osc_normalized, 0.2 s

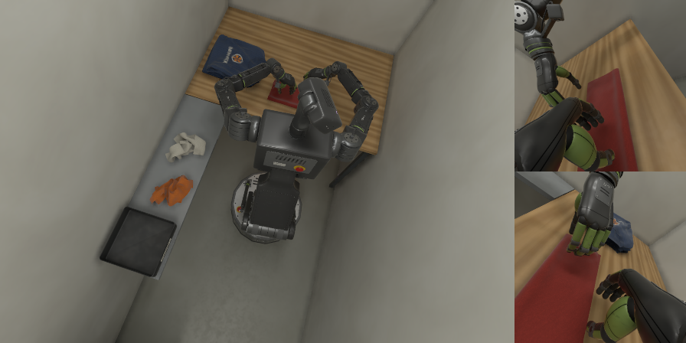R 603 -99 78, 0 0 -100, 33 94 0, 48, tips 15 15 124, 21 78 126, 4 78 126, -13 79 121, -28 81 109. L 519 41 80, -1 3 -100, -25 97 3, 48, tips 15 -16 125, 21 -78 126, 4 -78 125, -13 -79 122, -28 -81 109. Base. Camera -518 124 1412, 36 -1 -93, 18 -98 7

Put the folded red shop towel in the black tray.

[0.005, 0.060, -0.002, 0.001, 0.004, 0.063, 0.00, 0.000, 0.000, 0.000, 0.000, 0.000, 0.000, 0.000, 0.000, 0.000, 0.000, 0.000, 0.000, 0.000, 0.000, 0.000, -0.044, -0.073, -0.009, -0.015, -0.007, -0.149, 0.00, 0.000, 0.000, 0.000, 0.000, 0.000, 0.000, 0.000, 0.000, 0.000, 0.000, 0.000, 0.000, 0.000, 0.000, 0.000, 0.000, 0.000, 0.000]
